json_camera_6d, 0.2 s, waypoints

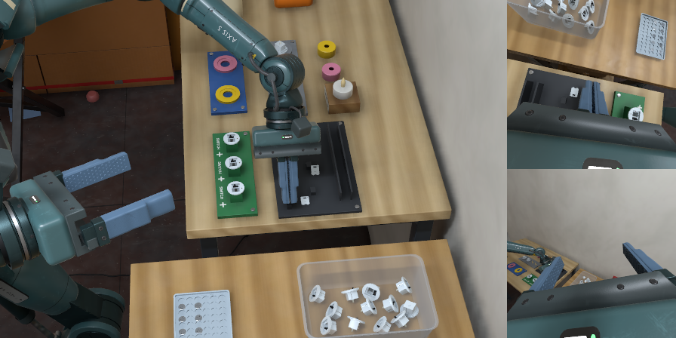R -120 14 884, 86 -35 37, 49 33 -81, 110. L 61 45 1442, 7 97 23, -100 8 -4, 2. Base. Camera 1946, -3 -67 -75
{"right": {"position": [-0.120, 0.014, 0.884], "rotation": [-0.161, -0.878, -0.452, 0.485, 0.328, -0.811], "gripper": 0.110}, "left": {"position": [0.061, 0.045, 1.442], "rotation": [0.052, 0.229, -0.972, -0.996, 0.077, -0.036], "gripper": 0.002}, "base": [0.000, 0.000, 0.000]}

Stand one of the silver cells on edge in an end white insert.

{"right": {"position": [-0.120, 0.014, 0.884], "rotation": [-0.161, -0.878, -0.452, 0.485, 0.328, -0.811], "gripper": 0.110}, "left": {"position": [0.057, 0.037, 1.434], "rotation": [0.105, 0.225, -0.969, -0.988, 0.134, -0.076], "gripper": 0.000}, "base": [0.000, 0.000, 0.000]}
